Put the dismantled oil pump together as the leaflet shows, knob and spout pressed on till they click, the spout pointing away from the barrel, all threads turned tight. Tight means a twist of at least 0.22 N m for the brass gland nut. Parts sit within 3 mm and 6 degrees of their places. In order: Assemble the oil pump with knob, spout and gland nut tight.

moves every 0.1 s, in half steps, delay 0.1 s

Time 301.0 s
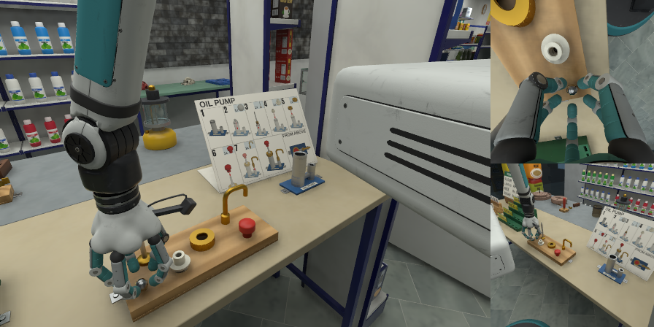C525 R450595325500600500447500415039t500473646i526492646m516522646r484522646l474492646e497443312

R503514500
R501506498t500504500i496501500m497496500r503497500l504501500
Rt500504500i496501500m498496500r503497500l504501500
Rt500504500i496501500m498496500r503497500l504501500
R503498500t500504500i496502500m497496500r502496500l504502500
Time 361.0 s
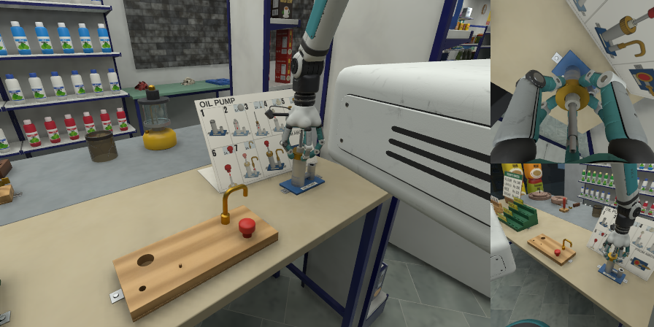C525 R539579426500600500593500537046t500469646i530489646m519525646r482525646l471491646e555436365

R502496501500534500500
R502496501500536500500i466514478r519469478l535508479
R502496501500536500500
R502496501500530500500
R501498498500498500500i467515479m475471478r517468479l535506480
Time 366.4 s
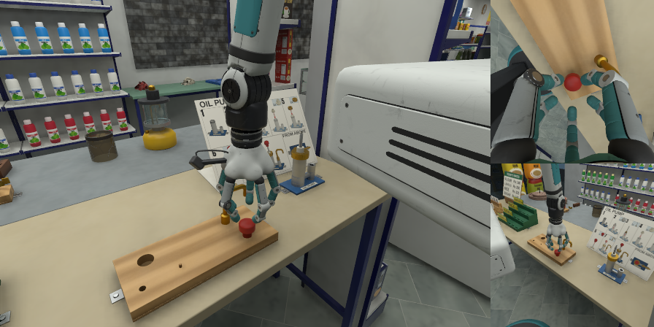C525 R498585360500600500568500573054t500465647i534489647m520528647r479528647l467489646e522427338

R501542498t500503500i497501500m499499500r501499500l501500500
R501532498t500506500i494502500m497496500r503496500l504501500
R503520500t500506500r503496500
R503508500t500506500i494502500m497496500r503496500l505501500
Rt500506500i494502500m497496500r503496500l505501500
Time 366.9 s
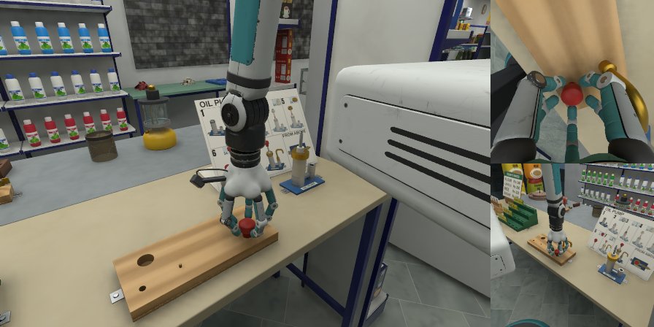C525 R497594360500600500568500573045t500471647i529491647m518525647r482525647l470490646e519433341

R501500498t500506500i494502500m497496500r503496500l505501500
Rt500506500i494502500m497496500r503496500l505502500
Rt500501499i494502499m497496500r503496500l505502500
Rt500500499i499500499m500499500r501500500l505502500
Rt500510496i488504494m494491495r507490495l510503495
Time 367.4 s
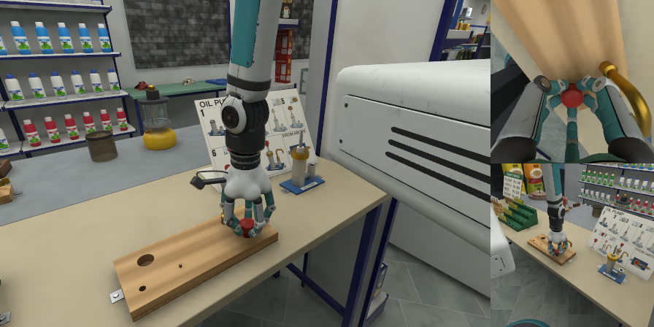C525 R497594360500600500568500573035t500476647i523493648m515521647r484521648l476492647e519433341

Rt500525486i468510478m482474480r519474479l529510480
R503496500t500530481i461512470m477468472r523468471l536512472
R503482500
R504464501499498502500t500530480i461512468m477468471r523467471l536511472
R508440507499492502500t500531478i459513465m476467468r524466468l538512469
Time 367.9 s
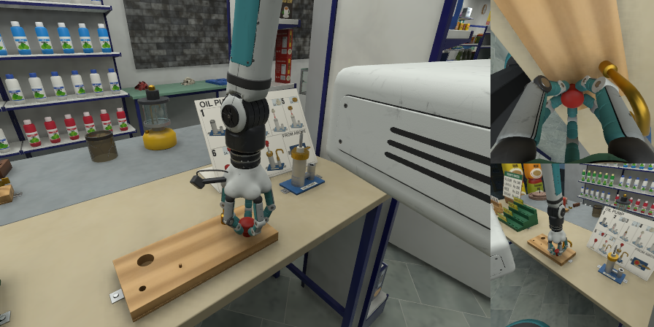C525 R497592360500600500568500573030t500479646i521493646m514519646r486520646l478493646e520430340

R514422515500482500500t500531479i459513466
R524414531501470498500t500532477i458513463m475465465r525465465l540512466
R532416546500462500500t500535474i455514457m473463460r527462460l543513461
R538424557500456500500t500536472i454515454m472462457r528461457l544514458
R545432565500456500500
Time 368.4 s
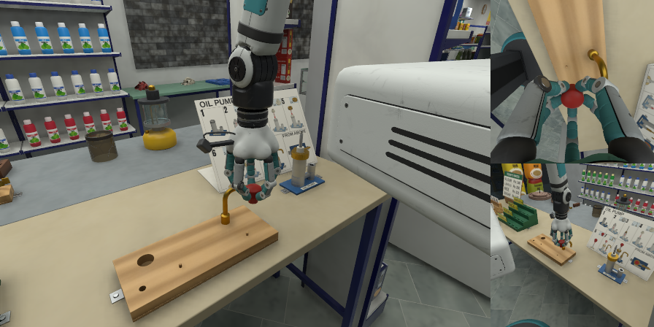C525 R503571368499600500547501588030t500479646i521494646m514519646r485520646l478493646e535415336

R546438569500456500500i454514455
R548444573501456498500
R550448574501456498500
R551452576501456498500
R554454578501456498500
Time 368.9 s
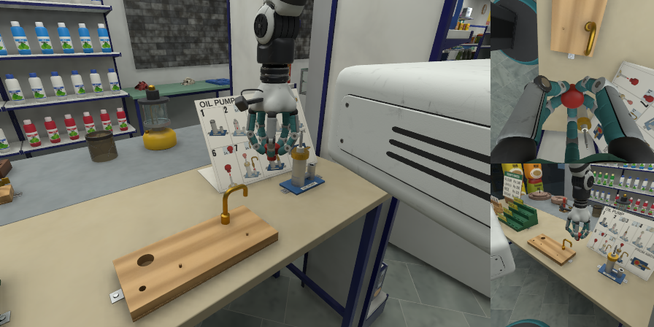C525 R515555388499600500507500600030t500479646i520494646m513519646r485520646l478493645e548410337

R553456580501456498500
R553458580500456500500
R553462580500456500500
R556466579501466498500
R554474578501476498500
